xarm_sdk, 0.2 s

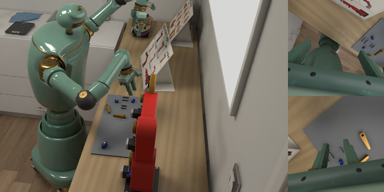R 509 -149 141, 28 6 -96, -21 -97 -13, 34. L 440 177 342, -14 -2 -99, 48 -88 -5, 110. Base. Camera 807 -1513 1128, -14 80 -59, 97 21 6
right.set_servo_cartesian([509.1, -149.2, 140.7, -172.5, -14.8, -14.3])
right.set_gripper_position(264)
left.set_servo_cartesian([440.2, 176.5, 341.8, -177.1, 7.7, 29.2])
left.set_gripper_position(850)
base.move(0.0, 0.0, 0.0)

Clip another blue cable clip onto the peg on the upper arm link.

right.set_servo_cartesian([506.9, -103.4, 108.5, -175.8, -7.9, -18.6])
left.set_servo_cartesian([440.1, 176.2, 341.7, -177.2, 7.7, 29.2])
base.move(-0.3, 0.1, 0.0)
